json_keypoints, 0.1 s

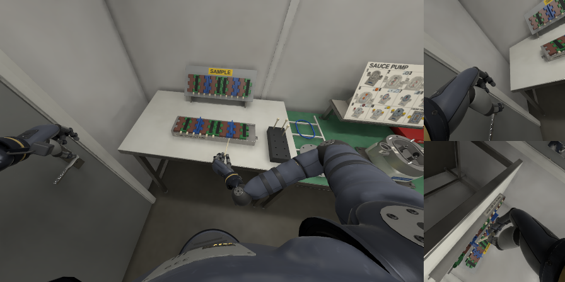R 469 -145 79, 87 -45 -20, 42 89 -18, 4, tips 15 36 125, 24 53 126, 7 56 126, -10 42 60, -22 41 54. L 479 375 287, 26 0 -97, -97 0 -26, 29, tips 15 -17 125, 15 -77 125, 6 -44 74, -10 -40 66, -22 -39 60. Base. Head -11 52. Camera 123 -15 664, 60 -12 -79, -19 -98 0
{"right": {"points": [364.5, -90.3, 103.7, 463.5, -155.5, 81.6, 473.7, -134.3, 77.4], "thumb": [15.0, 35.9, 124.7], "index": [23.8, 53.5, 125.7], "middle": [6.8, 56.4, 125.7], "ring": [-9.7, 41.8, 59.6], "little": [-21.8, 40.7, 54.2]}, "left": {"points": [447.4, 374.7, 402.6, 455.1, 374.7, 280.4, 502.0, 374.6, 293.0], "thumb": [15.1, -16.8, 124.6], "index": [14.9, -76.9, 125.0], "middle": [6.5, -43.7, 74.1], "ring": [-10.0, -40.0, 65.8], "little": [-21.6, -39.5, 59.7]}, "base": [0.0, 0.0, 0.000], "head": [-0.196, 0.908]}

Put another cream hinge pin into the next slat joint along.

{"right": {"points": [370.3, -74.8, 71.2, 477.3, -128.7, 59.2, 484.4, -109.9, 55.6], "thumb": [15.5, 41.1, 122.4], "index": [23.0, 50.4, 124.7], "middle": [6.5, 53.3, 124.1], "ring": [-9.8, 41.9, 59.5], "little": [-21.6, 40.7, 54.2]}, "left": {"points": [447.8, 374.8, 402.4, 455.5, 374.8, 280.2, 502.3, 374.7, 292.8], "thumb": [15.1, -16.5, 124.4], "index": [14.9, -76.8, 125.0], "middle": [6.5, -43.7, 74.2], "ring": [-10.0, -40.1, 65.6], "little": [-21.1, -39.6, 59.5]}, "base": [0.1, 0.0, 0.000]}
